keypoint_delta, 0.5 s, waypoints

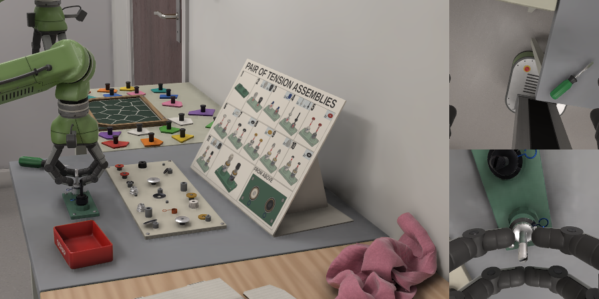R -292 552 1392, -1 100 7, -99 0 -14, 12, tips 19 -14 131, 18 14 131, -18 6 129, -18 -6 130. L -401 386 1689, 0 100 0, 48 0 -88, 126, tips 18 74 147, 18 -74 147, -18 -74 147, -18 74 147. Base. Camera 587, 1 32 95, 100 -2 0

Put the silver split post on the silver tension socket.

R508502498497499477532500514t500508495i500488494m500492495r500509495 L500500500 B500500500
